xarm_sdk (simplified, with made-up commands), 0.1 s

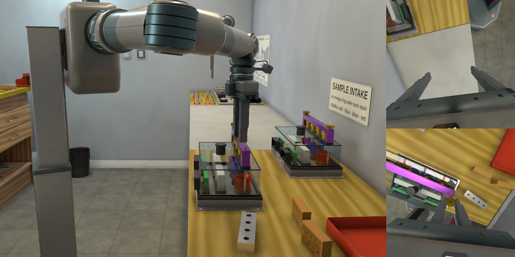R 385 -484 221, 0 0 -100, -15 -99 0, 27. L 749 274 327, 0 0 -100, -89 46 0, 128. Base. Camera -164 -1388 483, 39 89 -22, 92 -40 0
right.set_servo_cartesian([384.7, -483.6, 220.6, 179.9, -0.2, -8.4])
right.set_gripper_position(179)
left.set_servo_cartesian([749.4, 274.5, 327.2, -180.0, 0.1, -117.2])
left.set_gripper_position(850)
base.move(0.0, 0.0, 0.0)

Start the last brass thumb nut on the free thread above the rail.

right.set_servo_cartesian([400.1, -484.6, 218.4, 179.9, -0.1, -8.4])
right.set_gripper_position(2)
left.set_servo_cartesian([749.5, 274.5, 327.3, -179.9, 0.0, -117.2])
